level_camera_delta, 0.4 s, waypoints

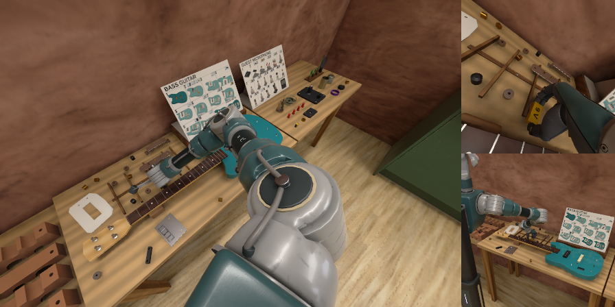R -326 738 384, 0 100 -1, -58 1 81, 43, tips 15 18 124, 23 75 126, 7 75 125, -9 41 58, -21 40 52. Base. Head -57 53. Camera 770, 0 80 60, 100 0 0

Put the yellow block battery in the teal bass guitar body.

R537433518500512500485t501520496i499490498m499490497r499501498l500502498 E500500
